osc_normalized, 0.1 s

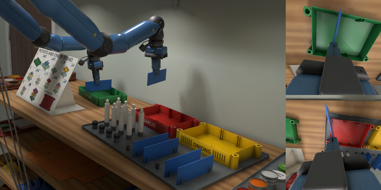R 705 -213 232, 14 3 -99, 19 -98 0, 3. L 699 232 94, 14 -3 -99, -19 -98 1, 3. Base. Camera -397 -1186 527, 70 66 -27, 70 -71 6

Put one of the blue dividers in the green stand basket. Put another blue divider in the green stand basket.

[0.000, 0.000, 0.000, 0.000, 0.000, 0.000, 1.00, 0.002, -0.001, -0.041, 0.000, 0.000, 0.000, 1.00, 0.000, 0.000, 0.000]
